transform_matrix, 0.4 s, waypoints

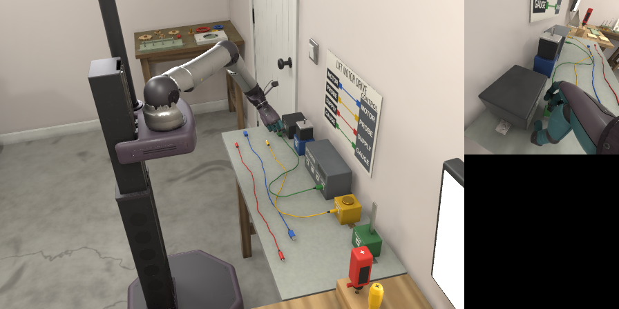R 566 335 22, 45 3 -89, 7 -100 0, 29, tips 16 16 107, 16 78 108, 6 43 74, -10 40 66, -22 39 59. Base. Camera 83 -1287 1044, 12 82 -56, 98 -19 -7
matrix: 0.890 0.069 0.450 0.566 0.061 -0.998 0.032 0.335 0.451 -0.001 -0.893 0.022; gripper: 0.029; thumb: 0.016 0.016 0.107; index: 0.016 0.078 0.108; middle: 0.006 0.043 0.074; ring: -0.010 0.040 0.066; little: -0.022 0.039 0.059
base: 0.000 0.000 0.000

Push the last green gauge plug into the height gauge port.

matrix: 0.892 0.056 0.448 0.567 0.048 -0.998 0.030 0.335 0.449 -0.005 -0.893 0.001; gripper: 0.030; thumb: 0.015 0.015 0.107; middle: 0.006 0.043 0.073; little: -0.021 0.039 0.059
